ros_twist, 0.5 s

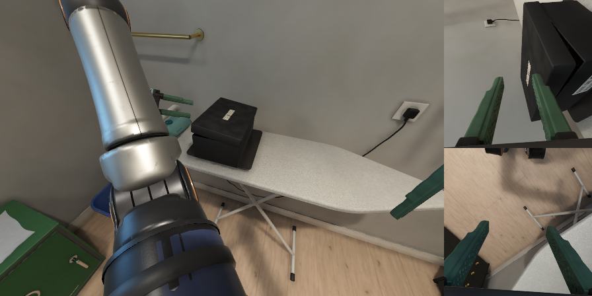R 346 36 1193, 0 0 -100, 0 100 0, 80. L 193 618 1127, 93 -19 -30, -29 7 -95, 39. Camera 76 77 1402, 32 69 -64, 91 -42 0

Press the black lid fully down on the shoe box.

right_twist: {linear: {x: 0.000, y: 0.000, z: 0.000}, angular: {x: 0.00, y: 0.00, z: 0.00}}
right_gripper: {position: 0.080}
left_twist: {linear: {x: 0.204, y: 0.033, z: -0.036}, angular: {x: 0.12, y: 0.45, z: -0.28}}
left_gripper: {position: 0.000}
